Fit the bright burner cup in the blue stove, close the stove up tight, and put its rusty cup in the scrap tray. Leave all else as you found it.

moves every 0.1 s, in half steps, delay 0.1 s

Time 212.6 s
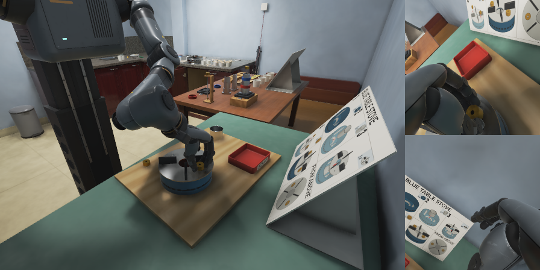C528 R517466375500600501583501444096t517487622i529606624m506607625r482607621e422442347 L497583363501600500431500428016t516469623i525437624m506436624r487458557e466524434

L499490503t503487496i500505499m500507497r500499499e515490499
L498492501503500501500t503488497i500504499m500506497e510492498
Le504496499
L500496500i500505499m500506498
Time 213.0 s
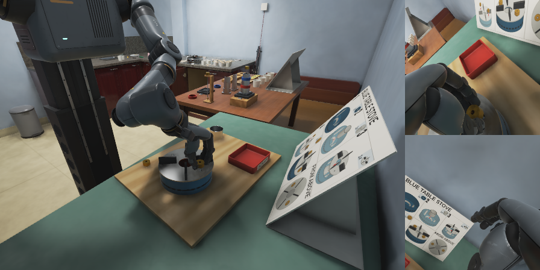C528 R517466376500600501583501444096t517487622i529606623m506607625r482607621e422442347 L497581364500600500432500427016t517469623i525436624m506436624r486457556e468522433

hold
hold
L500488500i499507498
L499476498500502500500t501488496m500507497
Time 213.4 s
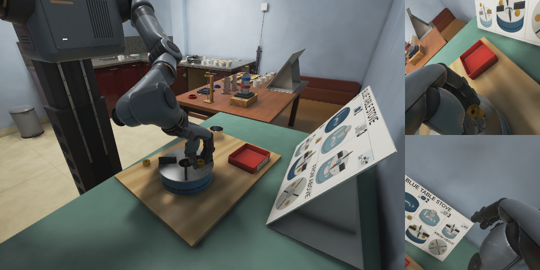C528 R517466376500600501583501444096t517487622i529606623m506607625r482607621e422442347 L497581364500600501432500427016t518469623i525435625m506436624r486457556e468522433

L500468489500514500500t501487496i499508498
L501466478500530500500
L500474464500550500500t501486496
L502488453500564500500m500507497
